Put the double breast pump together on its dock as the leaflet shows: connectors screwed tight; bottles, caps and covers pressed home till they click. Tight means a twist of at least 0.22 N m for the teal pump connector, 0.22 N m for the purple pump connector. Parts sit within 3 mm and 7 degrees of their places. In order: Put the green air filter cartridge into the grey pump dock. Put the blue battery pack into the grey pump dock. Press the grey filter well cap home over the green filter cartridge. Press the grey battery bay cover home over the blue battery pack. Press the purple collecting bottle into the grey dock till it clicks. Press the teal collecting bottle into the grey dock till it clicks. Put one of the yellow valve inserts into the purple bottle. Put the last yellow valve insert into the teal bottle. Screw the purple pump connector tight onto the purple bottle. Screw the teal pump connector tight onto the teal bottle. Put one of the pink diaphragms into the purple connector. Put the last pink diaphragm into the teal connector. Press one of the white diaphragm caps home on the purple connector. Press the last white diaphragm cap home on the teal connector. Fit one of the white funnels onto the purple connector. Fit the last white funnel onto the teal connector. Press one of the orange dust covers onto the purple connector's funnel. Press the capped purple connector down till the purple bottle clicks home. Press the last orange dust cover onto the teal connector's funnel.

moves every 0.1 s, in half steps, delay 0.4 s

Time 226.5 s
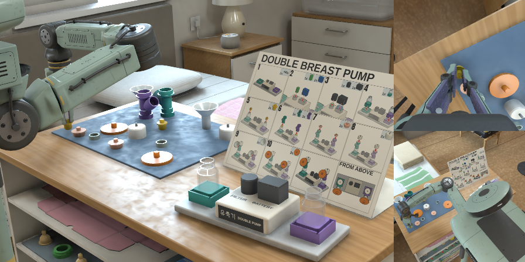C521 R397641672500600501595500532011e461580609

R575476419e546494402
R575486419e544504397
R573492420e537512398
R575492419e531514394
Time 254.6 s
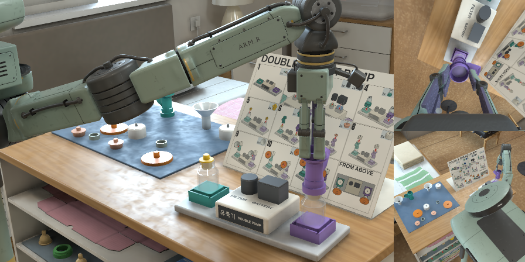C521 R548606506500600500532500595042e463575501

R501504502500550500500e497496499
R501504502500578500500
R501506502502598499500
R501506502502608499500e496494497
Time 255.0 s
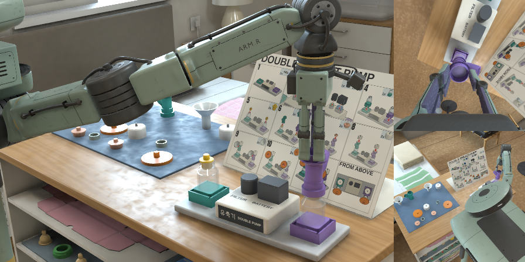C521 R548606506500600500534500594042e463575501

R501506502500610500500
R503506501500608500500
R502506499502608499500
R502506499502608499500e501498497
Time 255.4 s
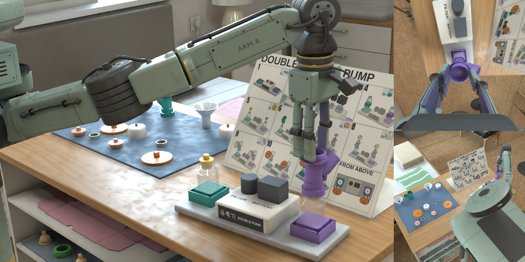C521 R548607506500600500581500559042e463575500

R502506499500610500500
R503506501500608500500
R501506502500610500500e497496499
R501506502500606500500
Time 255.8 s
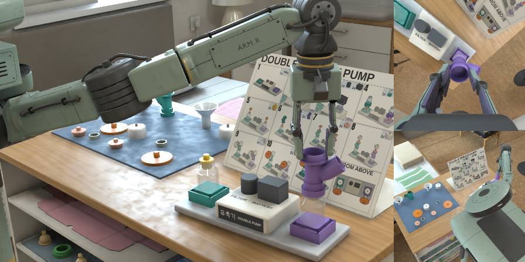C521 R548607506500600500599500484042e463574501

R500506500500606500500
R502506499500610500500e497496499
R500506500500610500500
R500506500500608500500
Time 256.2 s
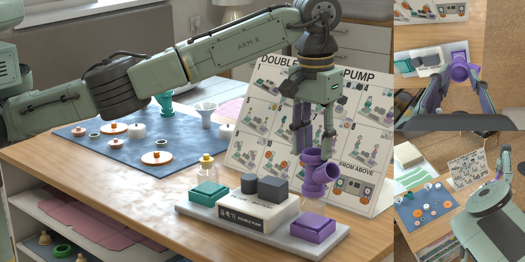C521 R548607506500600500558500418042e462573501

R500506500500608500500e497496499
R500506500502608499500
R500506500502612499500
R501506502500610500500e498494501
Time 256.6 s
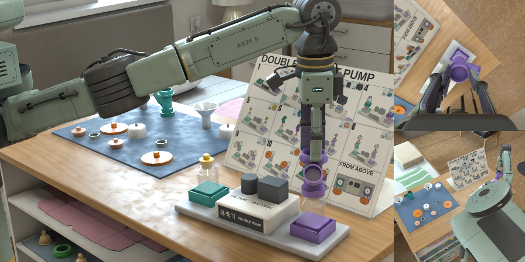C521 R548607506500600500482500402042e462572501

R501506502500610500500
R501506502502610499500
R500506500502610499500e498494496
R503506501502610499500
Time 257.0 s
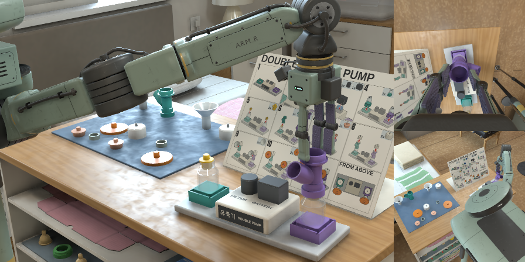C521 R548607506500600500418500443042e461572501

R501506502500608500500
R501506502500610500500e496492502
R501506502500606500500
R500506500500590500500
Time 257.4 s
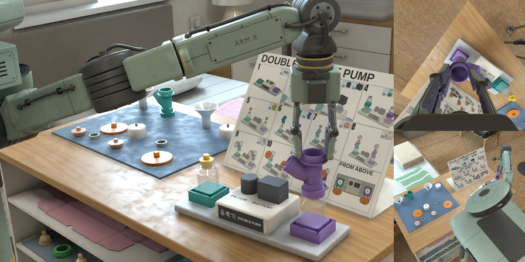C521 R548607506500600500402500518042e461570501

R501506502500564500513
R502506499500536500500
R502504499500514500500
R500500500
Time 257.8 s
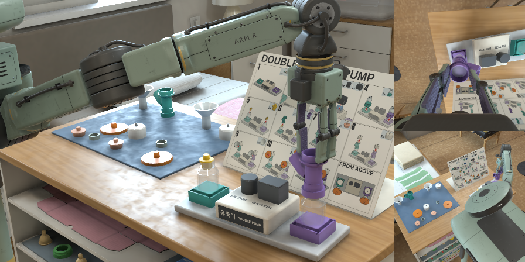C521 R548607506500600500442500581042e460569501

hold
hold
R500500500500498500500
R500494500500486500500
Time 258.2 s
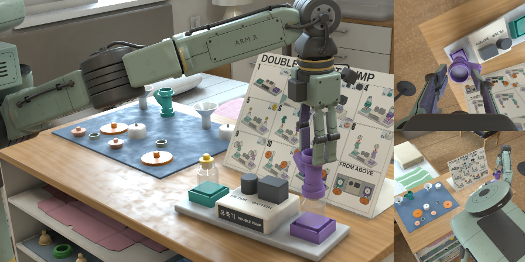C521 R548608506500600500462500592055e460569501

R500490500500470500500e500492504
R502494499500438500500e502496504
R502498499500406500500
R500502500500392500500
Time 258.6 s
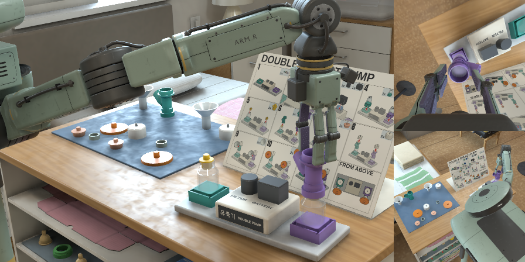C521 R548608506500600500460500592055e460569501

R500500500500390500500e502506499
R500500500500390500500
R500500500500390500500
R500502500500388500500e502502499
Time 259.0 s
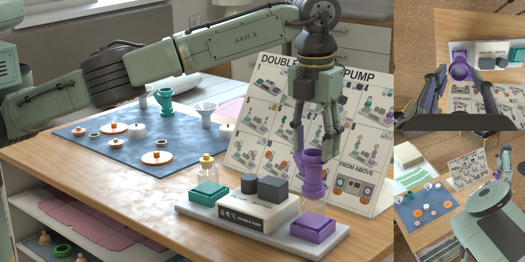C521 R548606506500600500420500559055e461569502

R500500500500390500500
R500498500500390500500
R500500500498390501500
R500502500498390501500e503502501
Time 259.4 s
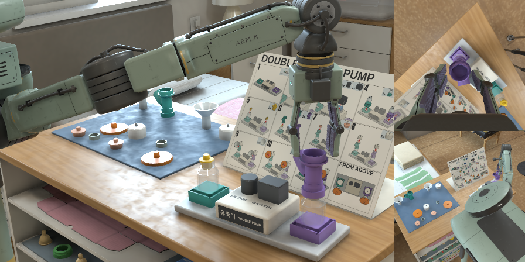C521 R548607506500600500402500483055e461571501

R501500502500390500500
R500500500500390500500
R500500500500388500500e503504501
R500500500500392500500
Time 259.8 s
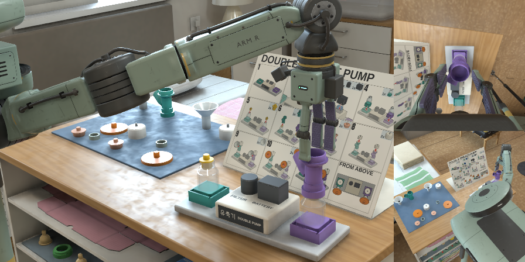C521 R548606506500600500445500416055e462572501

R500498500500390500500
R500500500500390500500e500502500
R500502500500390500500
R500500500500390500500
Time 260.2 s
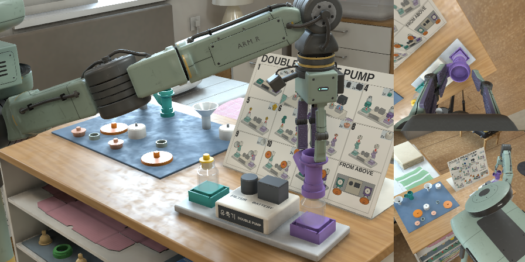C521 R548606506500600500522500403055e462573501

R500500500500396500500e499502498
R500502500500422500500
R500504500499452498476
R500504500500478500500
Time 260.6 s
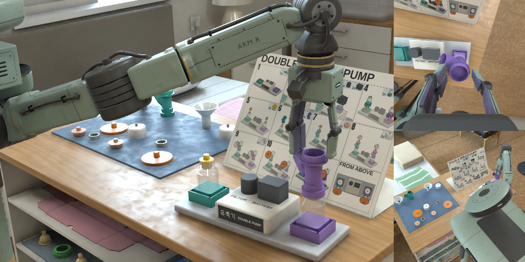C521 R548606506500600500586500449055e462573501

hold
R500500500
hold
hold
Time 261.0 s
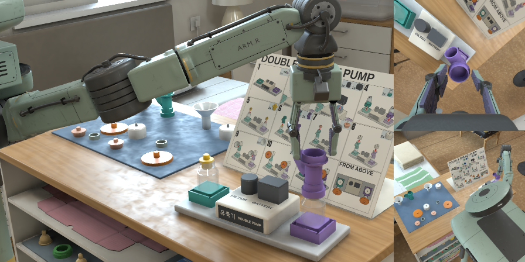C521 R548607506500600500600500498051e462574500

hold
hold
hold
hold
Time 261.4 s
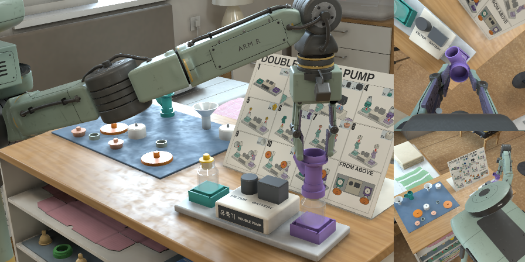C521 R548607506500600500600500498042e463574501

R500502500500524500500
R500504500500550500500
R500504500500580500500e497496499
R501504502500600500500
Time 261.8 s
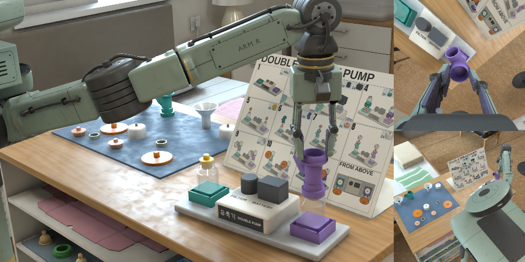C521 R548607506500600500600500498042e463574501

R500504500500610500500
R500504500500612500500e497496499
R501504502500610500500
R501504502500612500500
